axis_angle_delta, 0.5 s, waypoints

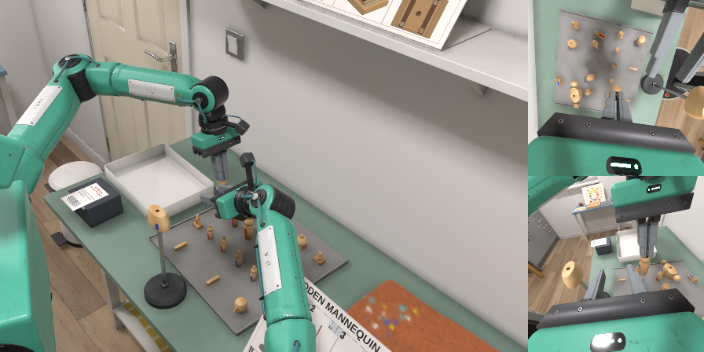R 520 203 1084, -30 86 -41, 94 34 0, 41. L 567 284 1071, 7 -20 -98, -95 -32 -1, 4. Base. Camera 247 -639 1795, 34 73 -60, 92 -39 5

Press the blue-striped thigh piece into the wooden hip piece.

right position: 0.0 0.0 0.0
left position: -5.7 -4.6 3.6; rotation: -0.50 0.56 0.66 0.8; gripper: 0.0
base: 0.0 0.0 0.0
